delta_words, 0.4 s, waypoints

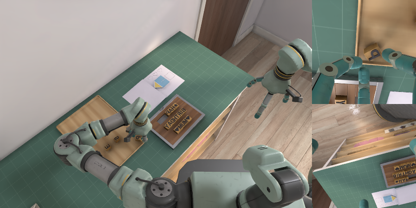R 421 739 499, 0 100 0, -100 0 1, 142, tips 0 -82 147, 71 41 147, -71 41 147. L -57 994 463, 0 100 0, -99 0 13, 26, tips 0 40 147, 10 -6 147, -10 -5 146. Base. Camera 1046, 1 84 54, 100 -1 0

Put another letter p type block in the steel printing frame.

R right 0 tipaway 0 L down 23 close 1t500500500i500499500m500500500 B500500500
